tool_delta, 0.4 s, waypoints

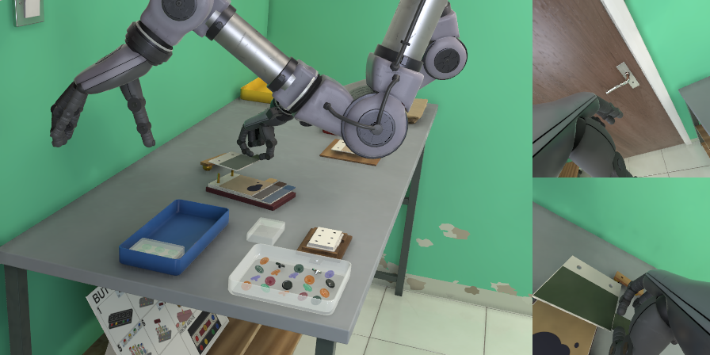R 12 560 1617, 0 100 1, -76 -1 66, 7, tips 15 29 109, 22 59 110, 5 45 63, -12 43 56, -28 40 51. L -204 309 946, 0 100 0, 100 0 0, 96, tips 15 12 123, 26 -105 124, 5 -106 125, -16 -106 122, -40 -102 103. Base. Camera 626, 2 35 94, 100 -6 0

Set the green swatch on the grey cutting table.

R433611498500501506493t503518492i499483489m500500501r500500500l500500500 L500500500 B500500500
